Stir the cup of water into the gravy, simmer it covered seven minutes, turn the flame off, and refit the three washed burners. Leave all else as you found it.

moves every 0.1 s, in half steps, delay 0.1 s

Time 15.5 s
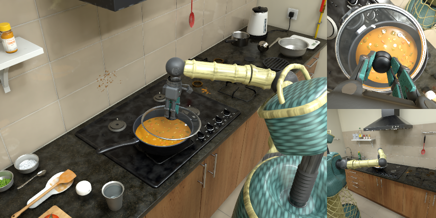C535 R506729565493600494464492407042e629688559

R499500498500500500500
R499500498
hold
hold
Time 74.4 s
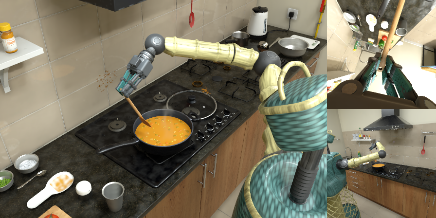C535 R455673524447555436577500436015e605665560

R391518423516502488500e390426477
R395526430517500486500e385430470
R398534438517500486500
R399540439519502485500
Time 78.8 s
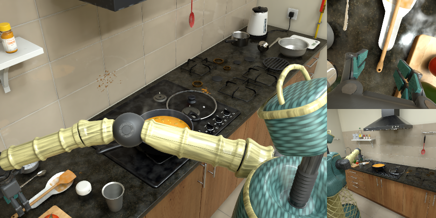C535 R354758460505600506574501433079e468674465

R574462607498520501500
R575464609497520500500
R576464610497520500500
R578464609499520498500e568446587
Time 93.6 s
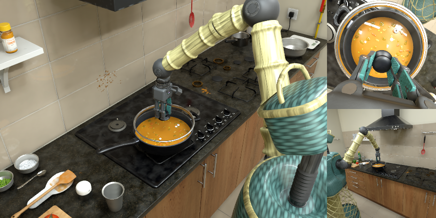C535 R496724558499600500448500414042e575590509

hold
hold
hold
R499494498
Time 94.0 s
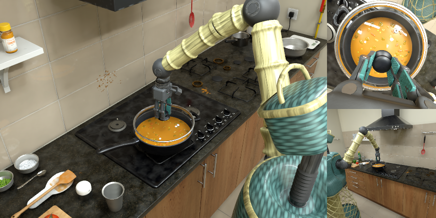C535 R496724557499600500448500414042e575589509

hold
hold
hold
hold
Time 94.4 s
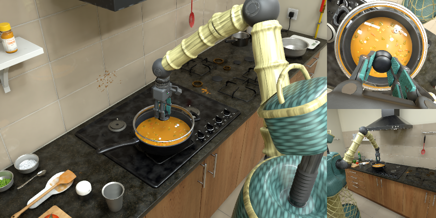C535 R496724557499600500448500414042e575589509

R499504498498500501500
R497516500498500504500
R497520500498500504500
R500518500e500514516
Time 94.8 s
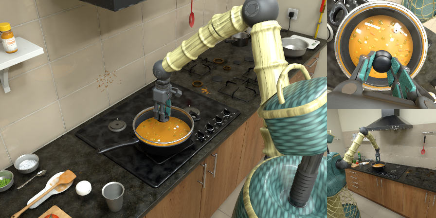C535 R495727558498600499448498415042e575590510

R500514497
R500512497
R500504497
hold
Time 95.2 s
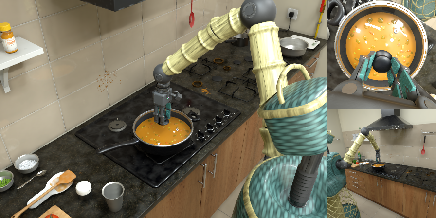C535 R495731558497600499448498414042e574593513

hold
R500496497
hold
hold
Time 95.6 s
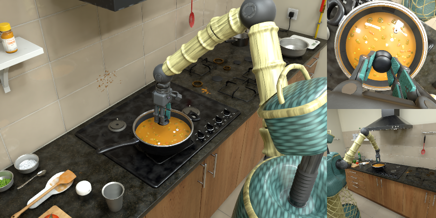C535 R495731558497600499448498414042e574593513

R500500497500500500527
hold
hold
hold
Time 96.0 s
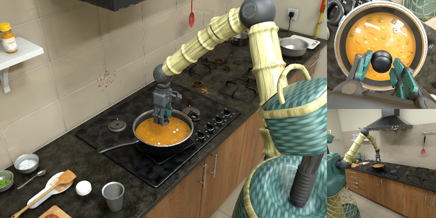C535 R495731557497600499448498414066e573593513

hold
hold
hold
hold
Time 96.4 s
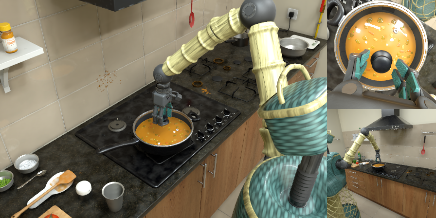C535 R495731557497600499448498414070e574593513

R500480500
R504460499
R524440501501506502500
R553436506502514503500
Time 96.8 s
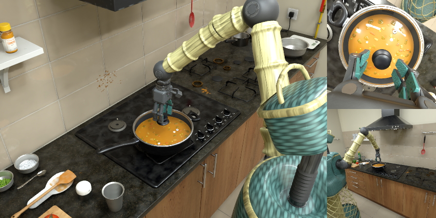C535 R496726558497600499448498415070e576591511

R591464512504522505500
R619502519507528505460e539462446
R628534521507532505460e502464440
R622548519508532504460e481474454
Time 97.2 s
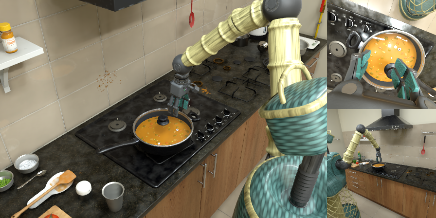C535 R517721561493600503434498425056e588584502

R618564517507530502460e471490477
R613574518507526502470e478504504
R586584516506520501500e483520531
R556586510506514501500e479530547
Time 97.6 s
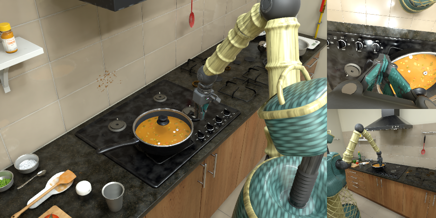C535 R539733564491599509421498439000e585581498

R527572505
R507548499502502499500
R498524497
R498506497
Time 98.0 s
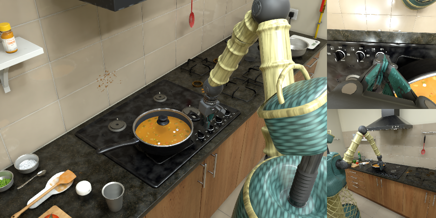C535 R546749566491599511417499444000e582587507

hold
hold
hold
hold
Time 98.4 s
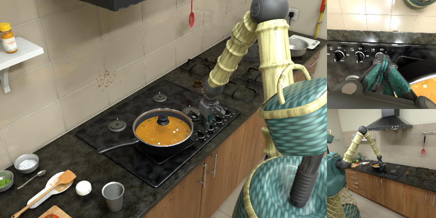C535 R546750566492599511417499444000e581588507

hold
hold
R495498507
R491500515
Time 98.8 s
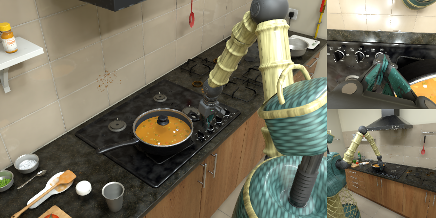C535 R546750566492599511417499444000e581588507

R490500516
R490500513
R491498512
R493498511
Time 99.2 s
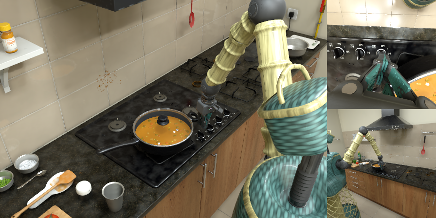C535 R544750569492599511417499444000e580589509

R493498513
R491500515
R491500515
R491500512
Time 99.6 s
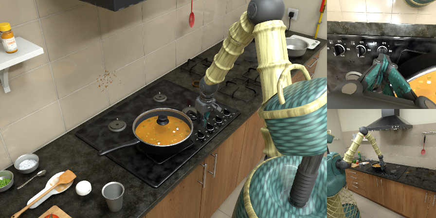C535 R543750571492599511417499444000e579590510

R491500512
R493500511
R495500507
hold
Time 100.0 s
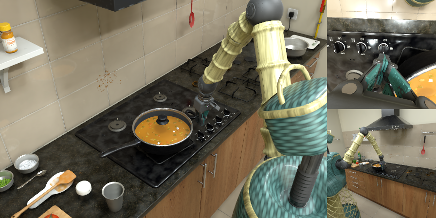C535 R541750574492599511417499444000e578591511

hold
hold
R505498491500496500540
R512500480500490500500
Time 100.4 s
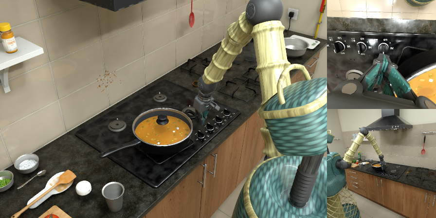C535 R541750574492599511417499444000e578591512

R517502479498480501500
R515504483497470502500
R511504491495470504500
R509504495497474502500
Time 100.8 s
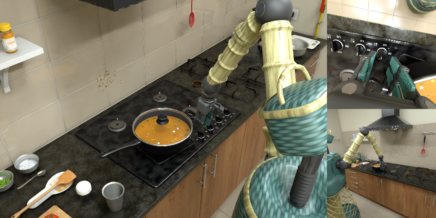C535 R544750570489599508428497431040e586591513

R505502496498484501500
hold
R502498499
hold
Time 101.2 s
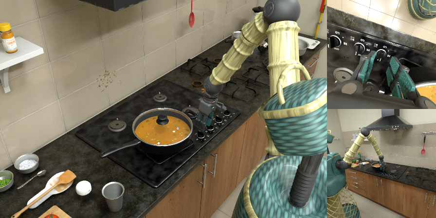C535 R545751570487599506435496424040e594593515

hold
hold
hold
R496514498500500500492
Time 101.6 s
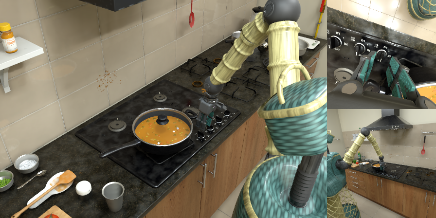C535 R545751570487599506435496425040e594593515

R496532501
R496546501
R497546502
R496540501
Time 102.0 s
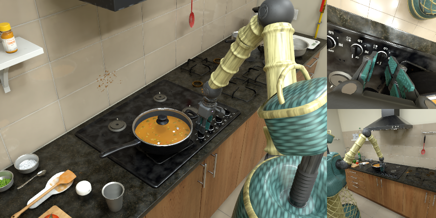C535 R544758570487599505435496425032e591596519

R494530499
R497516500
hold
hold
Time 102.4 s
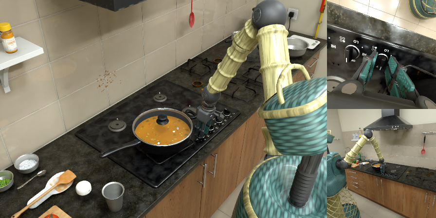C535 R544764571487599506435496425032e588600524

R500498497500500500468
hold
hold
hold
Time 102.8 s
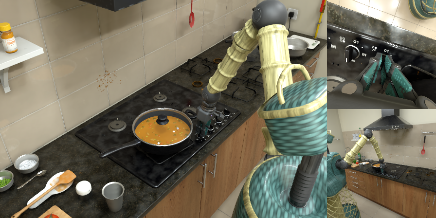C535 R544764571487599505435496425011e588600524

hold
hold
hold
hold
